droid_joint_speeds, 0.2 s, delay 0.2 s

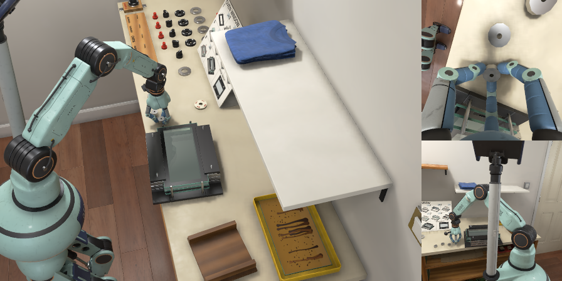R joints -39 46 88 -7 40 45, 421 364 21, 1 0 -100, 100 -1 1, 22, tips 0 -19 145, 16 9 146, -17 9 146. Torso joints 284. Base. Camera 318 -1151 1491, 14 67 -73, 97 -23 -3

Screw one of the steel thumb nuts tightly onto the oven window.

[-0.02, -0.31, 0.01, 0.03, 0.28, -0.16, 0.95, 0.000, 0.000, 0.000, 0.000, 0.000, 0.000, 0.000, 0.000, 0.000, 0.000, 0.000, 0.000, 0.00]
